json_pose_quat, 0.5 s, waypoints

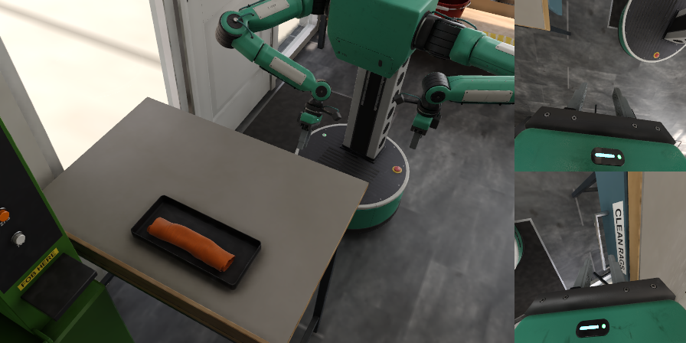R 493 -22 773, 55 6 -84, 83 11 55, 32. L 375 329 911, 1 0 -100, -99 -10 -1, 50. Base. Camera 1532 536 1941, -54 -39 -75, -59 81 0
{"right": {"position": [0.493, -0.022, 0.773], "rotation": [0.194, 0.633, 0.719, 0.211], "gripper": 0.032}, "left": {"position": [0.375, 0.329, 0.911], "rotation": [0.001, -0.743, 0.669, -0.003], "gripper": 0.050}, "base": [0.000, 0.000, 0.000]}

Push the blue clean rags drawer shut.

{"right": {"position": [0.467, -0.054, 0.823], "rotation": [0.135, 0.648, 0.736, 0.147], "gripper": 0.042}, "left": {"position": [0.375, 0.329, 0.910]}, "base": [0.001, 0.000, 0.000]}
